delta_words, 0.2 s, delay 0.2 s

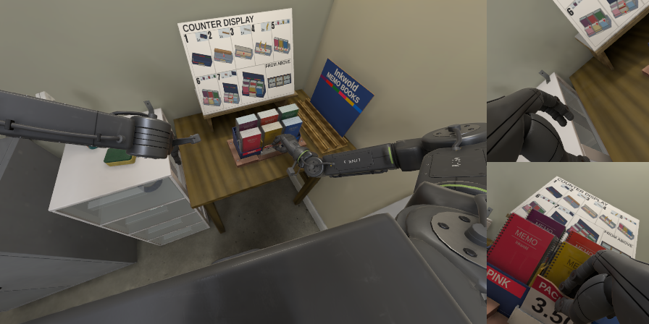R 128 547 440, -47 74 48, -25 -63 73, 0, tips 13 31 104, 20 41 105, 6 41 105, -8 34 52, -17 32 46. L -201 414 297, 0 100 0, 43 0 -90, 48, tips 13 -9 105, 20 -69 106, 6 -69 106, -8 -34 55, -18 -33 50. Base. Head -15 57. Camera 592, 0 84 54, 100 0 0

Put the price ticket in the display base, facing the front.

R right 0 open 5t499485499i500499500m500499500r500500500l500500501 L right 0 open 1t500500500i500500500m500500500r500500500l501500500 B500500500 E501500
